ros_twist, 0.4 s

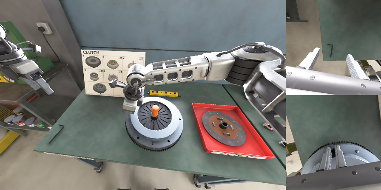R 384 70 118, 2 25 -97, 99 -10 0, 12. L 419 419 232, -1 0 -100, -34 -94 1, 72. Base. Head 0 45. Camera 121 0 494, 71 0 -71, 0 -100 0

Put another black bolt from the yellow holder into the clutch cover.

right_twist: {linear: {x: 0.000, y: 0.000, z: -0.008}, angular: {x: 0.00, y: 0.00, z: 0.00}}
right_gripper: {position: 0.000}
left_twist: {linear: {x: 0.000, y: 0.000, z: 0.000}, angular: {x: 0.00, y: 0.00, z: 0.00}}
left_gripper: {position: 0.072}
cmd_vel: {linear: {x: 0.000, y: 0.000}, angular: {z: 0.000}}
head: {pan: 0.00, tilt: 0.00}
